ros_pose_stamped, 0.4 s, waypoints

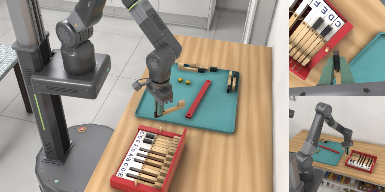R 469 -266 129, 0 0 -100, -65 76 0, 11. Base. Camera 610 -1197 965, -16 76 -63, 98 20 -1
pose: {position: {x: 0.4691, y: -0.2662, z: 0.1293}, orientation: {x: -0.346, y: 0.938, z: 0.001, w: 0.001}}
gripper: {position: 0.0112}
base: {forward: 0.0000, left: 0.0000, turn_left: 0.000}

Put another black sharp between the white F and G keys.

pose: {position: {x: 0.4494, y: -0.3431, z: 0.1226}, orientation: {x: -0.080, y: 0.997, z: 0.000, w: 0.000}}
gripper: {position: 0.0002}
base: {forward: 0.0000, left: -0.0002, turn_left: 0.000}
